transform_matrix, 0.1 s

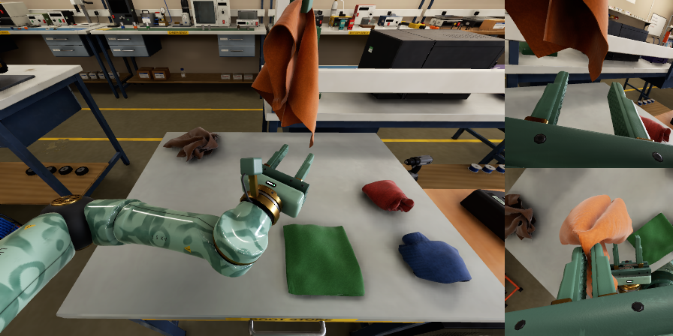R 573 -73 1255, 24 -1 -97, -48 -87 -11, 7. L 503 -90 1016, 83 -54 9, -55 -84 0, 45. Base. Head 0 43. Camera 198 0 1268, 73 0 -68, 0 -100 0
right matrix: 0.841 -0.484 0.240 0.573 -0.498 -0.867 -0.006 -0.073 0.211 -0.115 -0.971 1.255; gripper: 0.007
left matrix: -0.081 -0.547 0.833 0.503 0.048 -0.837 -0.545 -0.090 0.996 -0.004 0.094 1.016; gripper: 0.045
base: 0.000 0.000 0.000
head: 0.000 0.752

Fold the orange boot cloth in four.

right matrix: 0.841 -0.484 0.242 0.573 -0.497 -0.868 -0.007 -0.073 0.213 -0.114 -0.970 1.256; gripper: 0.004
left matrix: -0.098 -0.540 0.836 0.503 0.051 -0.841 -0.538 -0.096 0.994 -0.010 0.110 1.018
